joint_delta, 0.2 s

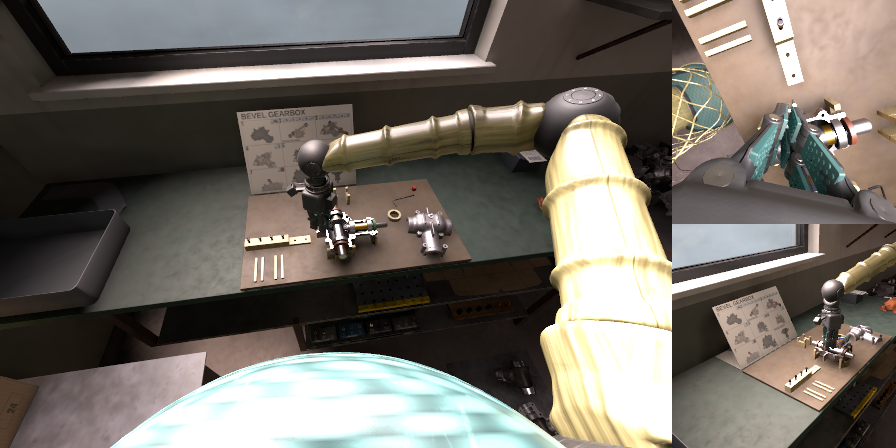R joints 98 26 71 108 93 72 18, 662 29 124, 0 1 -100, 88 -47 -1, 4. Torso joints 709. Base. Head -2 49. Camera 128 -3 735, 66 -2 -75, -3 -100 0

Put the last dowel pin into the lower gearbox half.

R513561489549497505651496 B500500500
